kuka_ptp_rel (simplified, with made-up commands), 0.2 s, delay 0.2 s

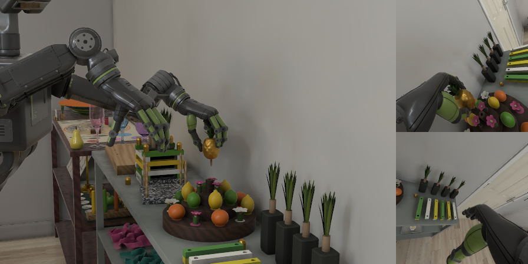R joints 76 87 -50 110 -103 84 -147, 433 -453 318, 0 0 -100, 98 -22 0, 96, tips 15 -12 123, 21 106 124, 4 106 125, -13 107 122, -28 104 102. L joints 69 13 -63 93 30 -73 47, 581 -63 231, 28 -12 -95, -88 38 -30, 39, tips 14 -20 124, 24 -73 125, 6 -74 125, -11 -43 56, -22 -42 51. Torso joints 426. Base. Camera 584 -1655 580, -2 98 -19, 100 2 1

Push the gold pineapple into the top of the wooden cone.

L: PTP_REL {A1 -0.54, A2 0.05, A3 -0.22, A4 0.12, A5 -0.54, A6 0.29, A7 0.21}
L: GRIP(23.3)
